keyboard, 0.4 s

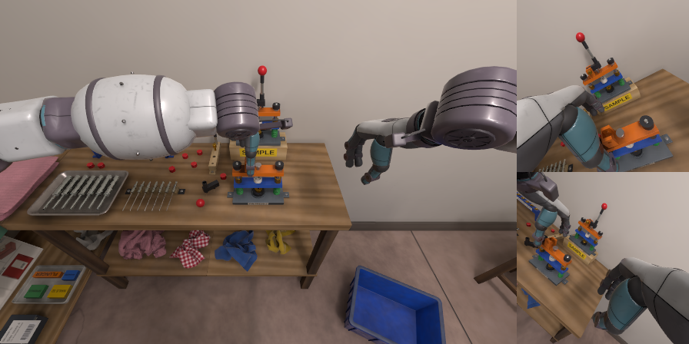R 248 374 372, 0 100 0, -17 0 98, 37, tips 21 30 153, 33 87 154, 9 87 155. L -30 433 485, 2 100 2, 13 2 -99, 103, tips 21 1 154, 34 -121 155, 9 -124 155. Base. Head 0 46. Camera 620, 0 72 69, 100 0 0

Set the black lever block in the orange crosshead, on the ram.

L> a16 r8 w1 q3 x31 thumb 0 -13 0 index 0 14 0 middle 0 14 0
